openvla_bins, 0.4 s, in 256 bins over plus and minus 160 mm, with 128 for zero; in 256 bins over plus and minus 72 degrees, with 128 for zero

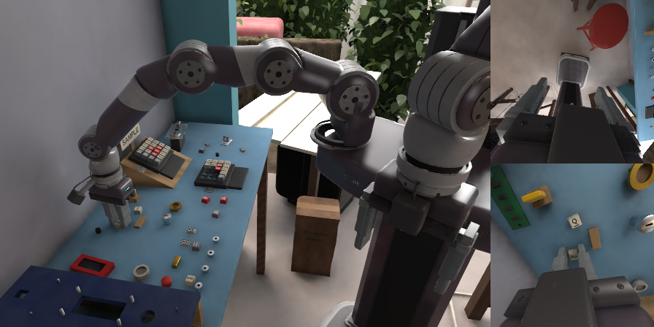R -318 143 851, 2 85 53, 95 15 -27, 24. L 202 122 435, 1 85 53, -72 -36 59, 94. Base. Camera 585, -1 -85 -53

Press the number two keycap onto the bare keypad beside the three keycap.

128 125 126 128 127 128 34 128 128 128 128 128 128 255 128 128 128
